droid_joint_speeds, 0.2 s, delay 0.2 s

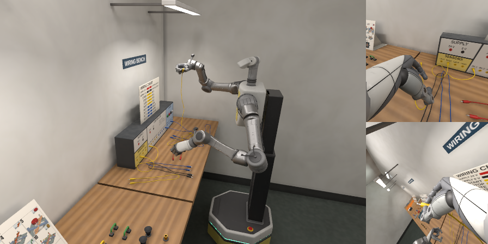R joints 67 46 -25 120 89 -46 94, 547 39 661, -41 90 -14, 91 42 0, 0, tips 18 39 122, 19 61 123, 7 49 68, -11 47 60. L joints -19 58 -4 136 23 -53 91, 482 396 184, 35 -49 -80, -82 -58 0, 12, tips 16 -30 122, 18 -71 123, 6 -47 80, -11 -43 71. Torso joints 804. Base. Camera 133 1687 932, 22 -90 -37, -97 -25 2

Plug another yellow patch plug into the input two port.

[0.50, 0.05, -0.19, 0.22, -1.44, -0.56, 1.66, 1.00, 0.000, 0.000, 0.000, 0.000, 0.005, 0.002, 0.000, 0.000, 0.000, 0.000, 0.000, 0.000, 0.00, 0.00, 0.00, 0.00, 0.00, 0.00, 0.00, 0.88, 0.000, 0.000, 0.000, 0.000, 0.000, 0.000, 0.000, 0.000, 0.000, 0.000, 0.000, 0.000, 0.000, 0.000, 0.000, 0.00]
